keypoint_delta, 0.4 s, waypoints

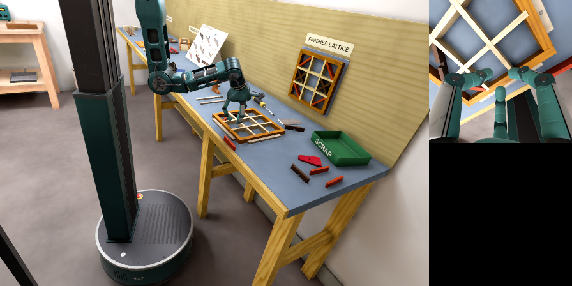R 139 471 923, 2 100 3, -66 4 -75, 30, tips 0 -23 152, 20 12 152, -20 12 152. Base. Camera 1393, 5 55 83, 100 -10 0

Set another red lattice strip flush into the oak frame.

R474510383509502480478498505i500500500m500500500 B500500500
